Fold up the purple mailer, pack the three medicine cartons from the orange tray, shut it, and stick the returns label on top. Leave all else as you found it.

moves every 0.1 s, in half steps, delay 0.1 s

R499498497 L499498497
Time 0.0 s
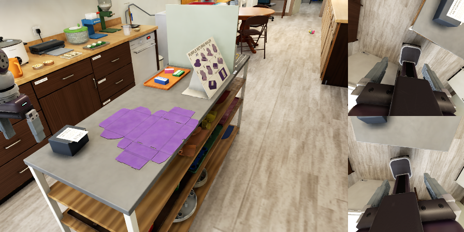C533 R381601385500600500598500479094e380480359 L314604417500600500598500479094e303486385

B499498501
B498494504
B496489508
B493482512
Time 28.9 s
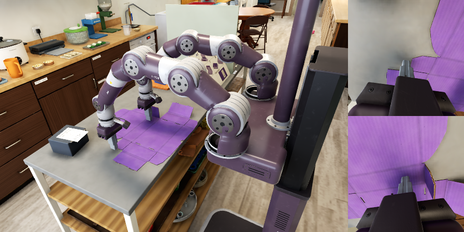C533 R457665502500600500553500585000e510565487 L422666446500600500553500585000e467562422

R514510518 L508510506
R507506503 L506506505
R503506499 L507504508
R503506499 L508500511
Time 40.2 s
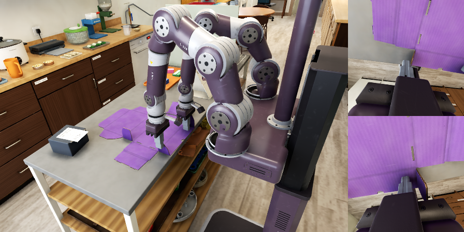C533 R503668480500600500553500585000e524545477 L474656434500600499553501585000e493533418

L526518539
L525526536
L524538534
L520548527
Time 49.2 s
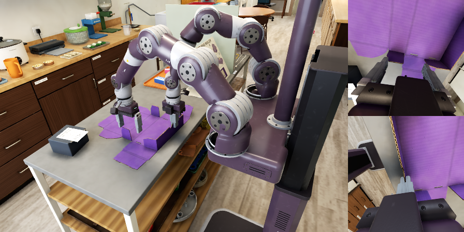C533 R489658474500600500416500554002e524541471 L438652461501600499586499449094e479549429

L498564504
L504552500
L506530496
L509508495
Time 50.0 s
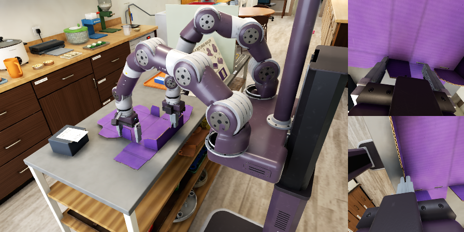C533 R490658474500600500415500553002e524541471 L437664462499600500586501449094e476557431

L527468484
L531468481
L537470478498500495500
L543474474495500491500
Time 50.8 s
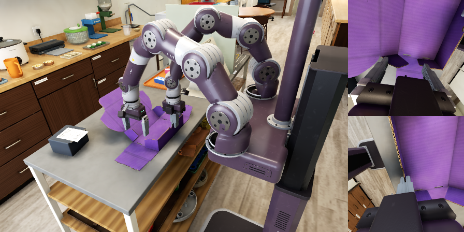C533 R490658474501600500414501552002e524541471 L448652455500600500586500449094e484543426

L539512474
L532516480498500499500
L525518485500500500500
L516516490
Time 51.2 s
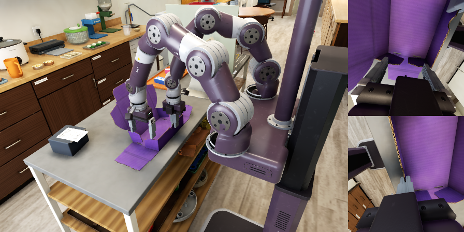C533 R490658474500600500414500552002e524541471 L455652451499600500586501449094e487539424

L506514496499500497490
L500512500
L497510501
L497512501
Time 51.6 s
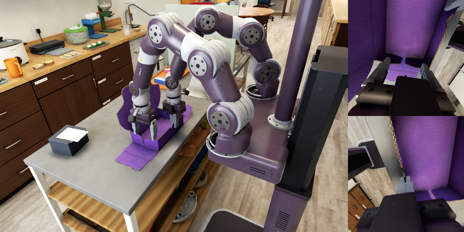C533 R490658474500600500414500552002e524541471 L457654450498600501586502449083e488539424

hold
hold
L500510500498500495495
L500508500498500495490
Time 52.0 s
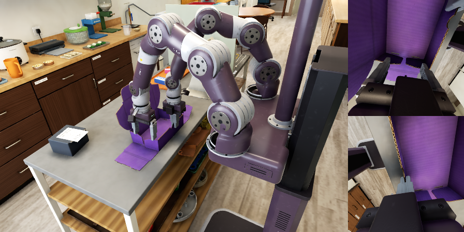C533 R490658474500600500414500552002e524541471 L457654450498600501586503449083e488539424

L500510500
L500508500
L500510500
L500512500
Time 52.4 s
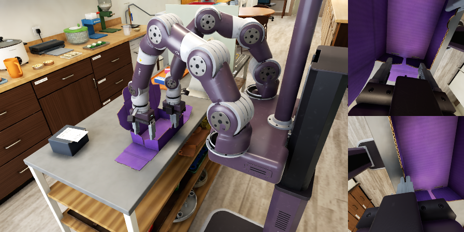C533 R490658474500600500414500552002e524541471 L457654451499600501586502449073e487540424

hold
L500512500497500496500
R499510502
hold
R499510502500506500524
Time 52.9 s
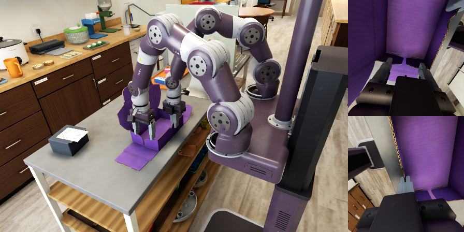C533 R490658474500600500414500552002e524541471 L457654451498600501586502449073e487540425

hold
hold
hold
R500494500
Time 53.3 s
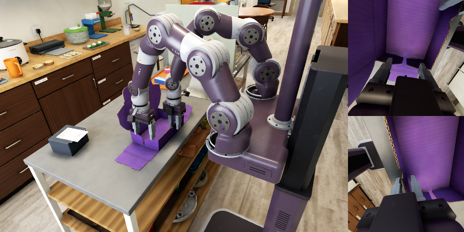C533 R490660474500600500415500553026e524542471 L457654451499600501586501449073e487540425

R499462502
R502434510500504500500
R513440544500528500500
R523462582500556500500
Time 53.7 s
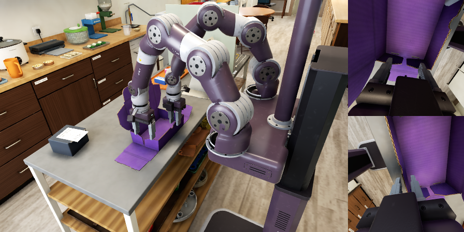C533 R490652475499600500416499555026e528537471 L457654451499600501586501449073e487540425

R528482604499570497500
R531492612501576498474
R527504615501576498500
R526514614501576498500
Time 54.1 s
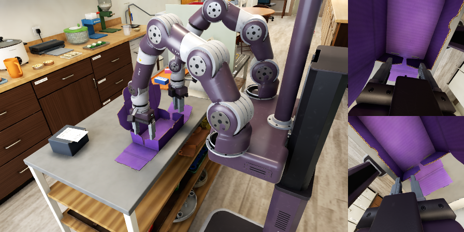C533 R496647495499600499450500587017e534533482 L457654451499600500586501449073e487540425

R521522614503576499500
R518524611503576499500
R516518596503576499500
R514512578503574499500
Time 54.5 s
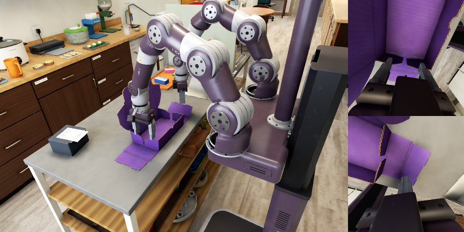C533 R501651519500600499504501600000e535538497 L457654451499600500586501449073e487540425

R514526553503562499500
R514544536503548499500
R509534518503528499500
hold
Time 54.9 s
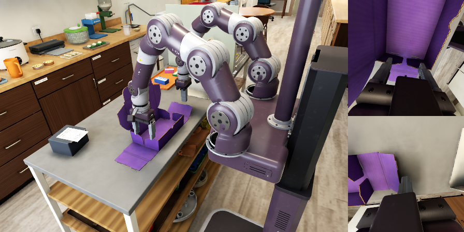C533 R504657531500600500548500588000e535544505 L457654451499600500586501449073e487540425

hold
R498500499
R498506499496500503500
R501532503481500511500 L499512497
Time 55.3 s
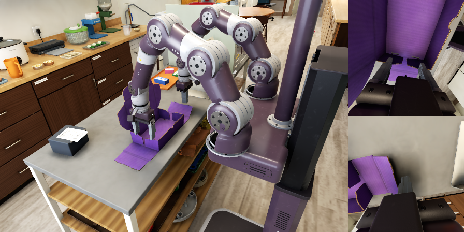C533 R505658532500600500552500586000e535545506 L457654451499600500586501449073e487540425

R503556504466502519500 L498512495499500497494
R492546489468502520500 L496512494
R479516470476500517500 L497512492
R476494458483500512500
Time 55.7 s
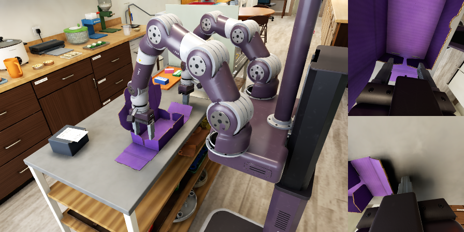C533 R504667532489598482551521583000e536553514 L456654450499600500586501449066e487540424

R477482456487500509500
R476466458490500506500
R475454459494500504500
R472450456
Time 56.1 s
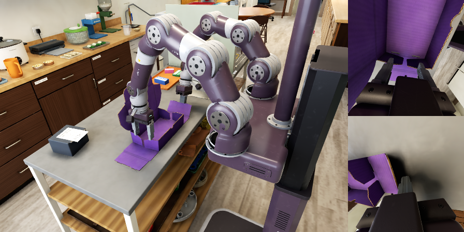C533 R499663523483595472549533581000e536552512 L456654450499600500586501449066e487540424

R470448452497500501500 L502510496
R469452448496500503500
R468460447493500506500
R468470447488500506500
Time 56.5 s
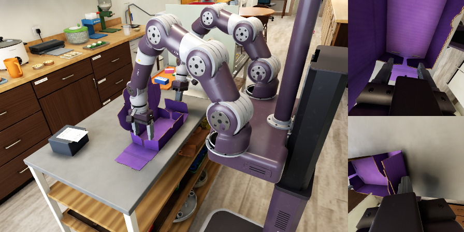C533 R493653513481594471549535580000e536544504 L456654450499600500586501450066e487540424

R471478453488500507536
R482496472488500506500
R495514491490500506540
R502524501494500504529
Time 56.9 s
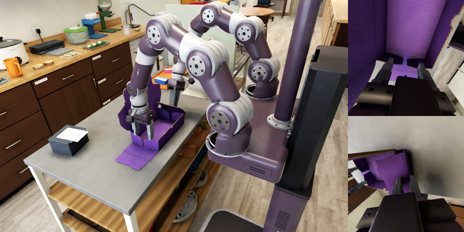C533 R488649504478591464547543577035e535542501 L456654450499600500586501449066e487540424

R501524498
R488518479504500497481
R479510461510500494476
R482508467521500488500
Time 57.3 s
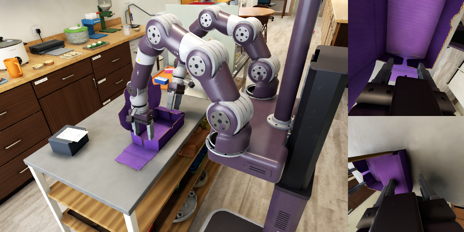C533 R487653503477589462547545576062e533546502 L456654450499600500586501449066e487540424

R493512483531500481500
R499516493534500479500
R500522496535500477500
R501532498533498478500
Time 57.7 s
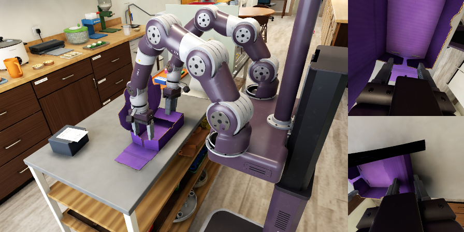C533 R484656499487597480551523583040e527544493 L456654450500600500586500449066e487540424

R502540501531498481497
R503544504525500485500
R505538504519500489484
R510524511512500494500
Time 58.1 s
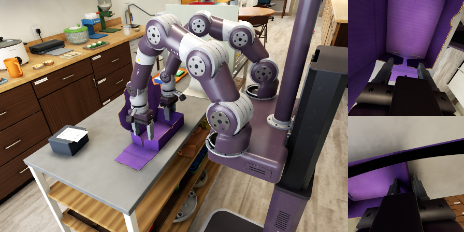C533 R484663499501600501552499585038e520549486 L456654450500600500586501449067e487540424

R516518518506502496490
R517520519504502495490
R513520515505502494490
R511520510503502495490
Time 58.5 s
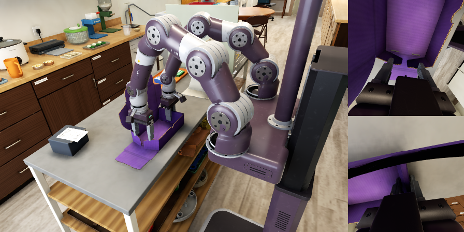C533 R485664500500600503551498586024e520549487 L456654449500600500586500449067e486540424

R509520509499502497490
R510520507496504500490
R508520506496504500491
R499500502504500497492 L498502504
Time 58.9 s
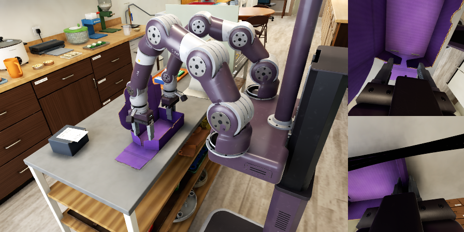C533 R485664501497600497552504586015e521549489 L456654449500600500586500449067e487540424

R497500501506498496493
R497500501504500497493
R502500501504502497493
hold
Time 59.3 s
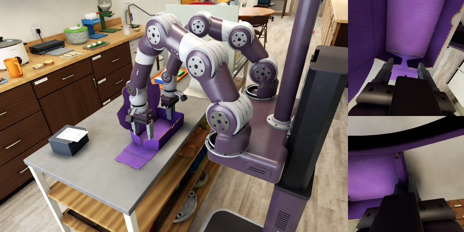C533 R484664501497600498551503586014e521548489 L455654450500600500586500450066e487540424

R504504500 L504506497
R506508501504502497500 L504514497
R508514502505504494500 L504520497
R510520502506504492500
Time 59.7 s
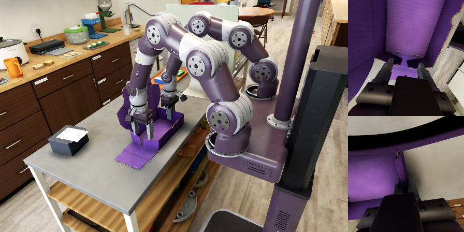C533 R484664501498600499551502586014e521549489 L455654450500600500586500449066e487540424

R510524502 L506520496
R510524502502504496500
R508524502499504497500
R508524502496504498500
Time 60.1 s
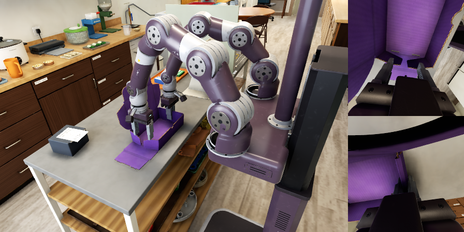C533 R485664501499600500551500586014e520549488 L455654450499600500586501449066e486540424

hold
R509528500
R509530500500504496500
R509532500
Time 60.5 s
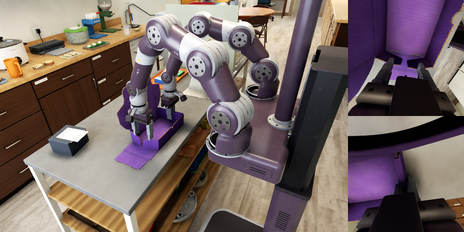C533 R485664501498600500552501586013e521549489 L455654450499600500586501449066e486540424

R509534500500502496500
R509538500
R509540500
hold
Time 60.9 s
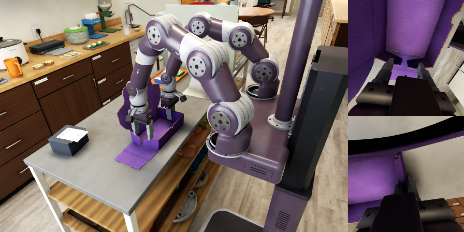C533 R485664501499600502552499586013e520549488 L455654450499600500586501449066e486540424

R498502504500500500500 L498502504500500500500
hold
L498502504
hold
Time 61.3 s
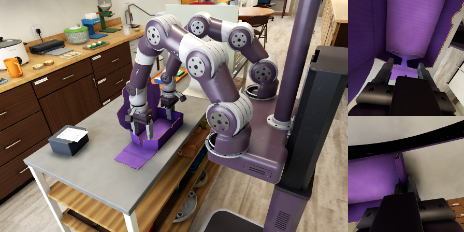C533 R484664502499600501551499586013e521549488 L455654450499600500586501449066e487540424

hold
R505508498498502499500 L506510496
R508514497 L512516494499500497500
R511520496496504498500
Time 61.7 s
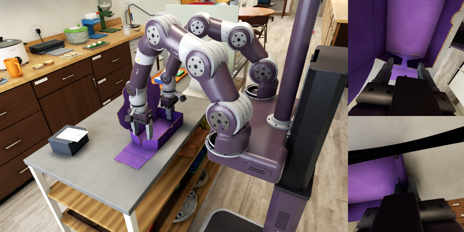C533 R484664502499600501551500586013e521549488 L455654450499600500586501449066e487540424

R512524494496504498500 L512516494
R513526495
R513528495
R513530495
R513530495500504496500
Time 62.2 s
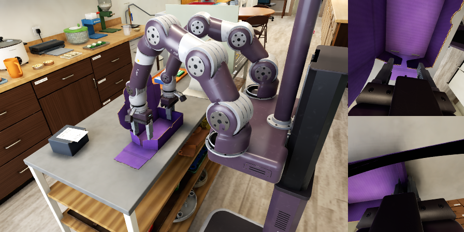C533 R484664502498600500552501586013e520549489 L455654450500600500586500449065e486540425

R513532495
R513534495
R513536495
R513538495
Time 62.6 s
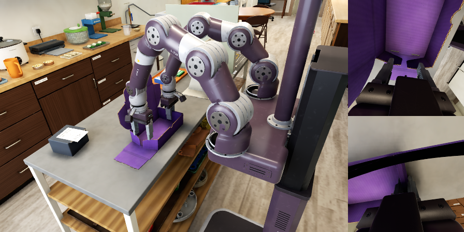C533 R484664502499600501552500585013e520549489 L455654450500600500586500449065e486541425

hold
hold
hold
hold
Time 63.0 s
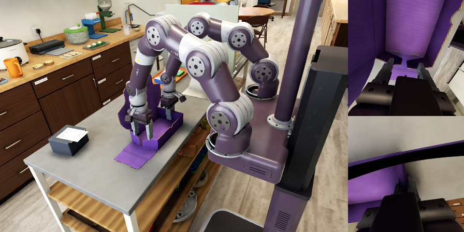C533 R484664502499600501552500585013e520550489 L455654450500600500586500449065e486541425

hold
R513536495497502496507
hold
R511528496498502499505
hold
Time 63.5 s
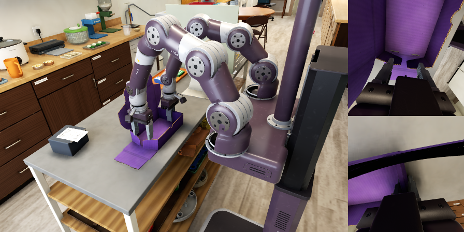C533 R485667502500600500552500586014e520551489 L455654450500600499586500449065e486540424

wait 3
L509516495
hold
hold
R510510498
R510504498499502497510
R508502497499502497505
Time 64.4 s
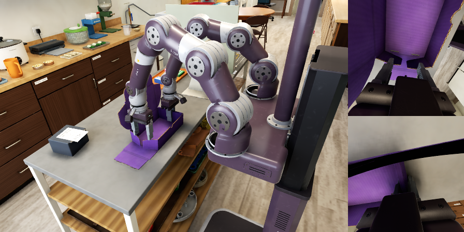C533 R485667502499600500552500585013e520551489 L455654450500600500586500449065e486540424

hold
hold
R500494500
R501478498
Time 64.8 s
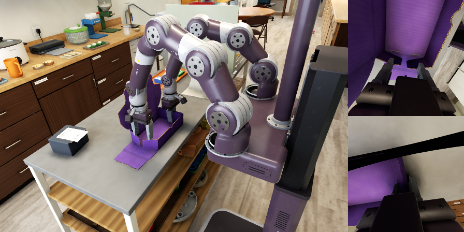C533 R486667501500600500553500585018e520551489 L455654450500600499586500449065e487540424

R499462497
R499456497
R501458498
R503474499
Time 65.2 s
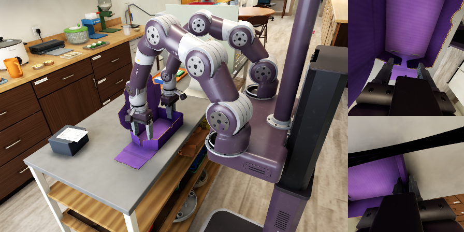C533 R485661501500600500553500585018e522546488 L455654450500600499586500449065e487540424

hold
R500500500
R500500500500500500495
hold
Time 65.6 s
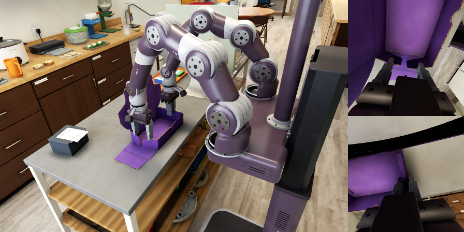C533 R485657501500600500553500585018e523544487 L455654450500600499586500449065e486540424

R502500501500500500496
hold
R501500498500500500497
hold
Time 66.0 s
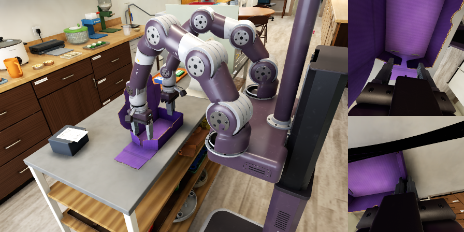C533 R485657501501600500553500585010e523544487 L455654450500600499586500449065e486540424

hold
R501506498
R501514498500502500497
R501520498
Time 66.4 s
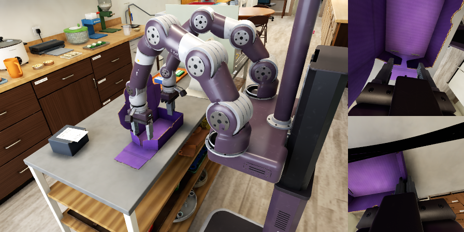C533 R485657501501600500552500585009e523544487 L455654450500600499586500449065e486540424

R501524498499502502500
R501530498
R501532498
R501536498
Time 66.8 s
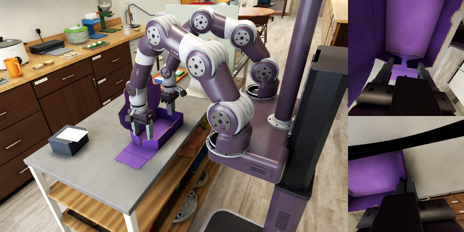C533 R485657501500600500552500585009e523545487 L455654450499600500586500449065e486541425

R501538498
R501540498498502499505
R501540498
R497502501500500500500 L497502501500500500500
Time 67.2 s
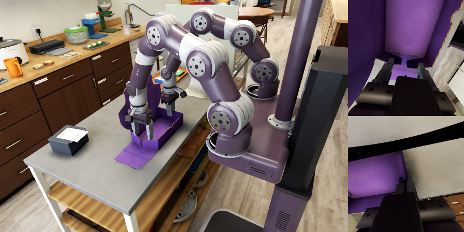C533 R485659501500600500552500586009e522546488 L455654450500600500586500449065e486541425

hold
hold
hold
hold
hold
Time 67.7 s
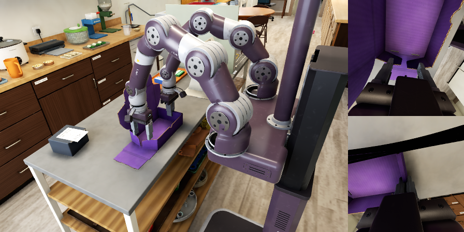C533 R485659501500600501551500586009e523545487 L454654450500600499586500449066e486541424

R503506499 L508508497
R505510498498502499500 L512514497501498498500
R505516498
R506520496498504499500
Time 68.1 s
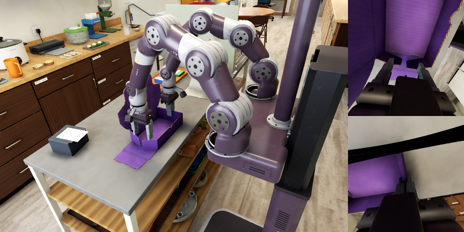C533 R485659501500600500551500586009e523545488 L455654450500600500586500449066e486540424

R506522496 L511514496
R506524496
R506526496
hold
R508528497
R508530497
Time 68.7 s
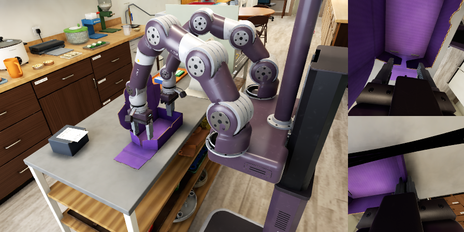C533 R485659501500600500552500586009e522546488 L455654450500600500586500449066e486541425

R508532497
hold
hold
R508532497498502499507
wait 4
R508522497499502497490
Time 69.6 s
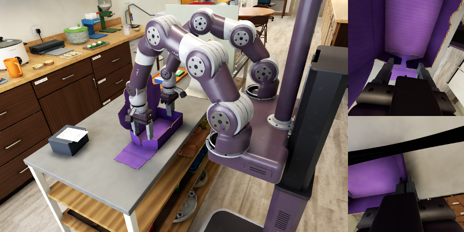C533 R485659501499600500552500586009e522546488 L455654450500600500586500449065e486541425

R508512497499502497521
R508510497
R504508500
hold
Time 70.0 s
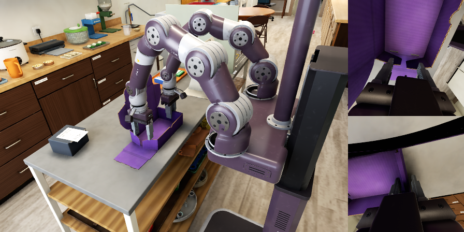C533 R485661501500600500552500585030e522546488 L455654450500600499586499449066e487540424

R501490498
R501456498
R500428500500500500490
R502446501
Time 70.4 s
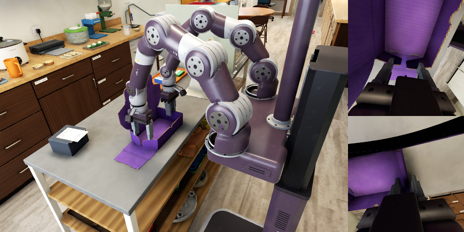C533 R485654501500600500552500585030e524544487 L455654450500600499586500449066e487540424

R502480501
hold
hold
hold
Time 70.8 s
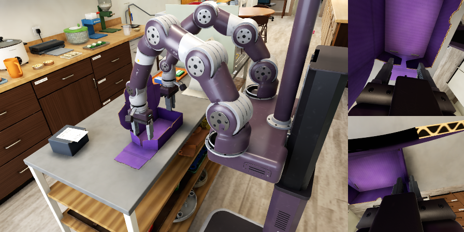C533 R485650501500600500552500585020e527539486 L455654450500600499586500449066e487540425

R501500498500500500480
hold
hold
hold
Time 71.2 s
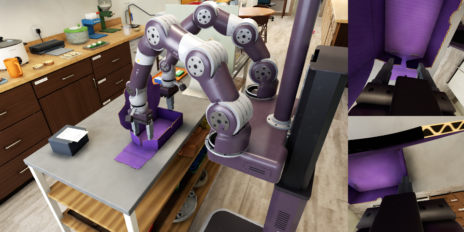C533 R485650501500600500552500585000e526539486 L455654450500600499586500449066e487540425

R502504501
R502512501
R503516499
R503516499
